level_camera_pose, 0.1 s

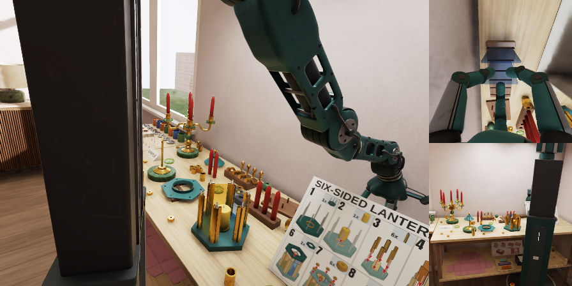R 551 414 593, 0 100 -1, -97 0 -23, 24, tips 0 -20 153, 18 10 152, -18 10 152. Base. Camera 544, 3 33 95, 100 -9 0
R638603398500600499403500477024t500500500i500500500m500500500 B500500500

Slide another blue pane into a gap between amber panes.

Rm499500500
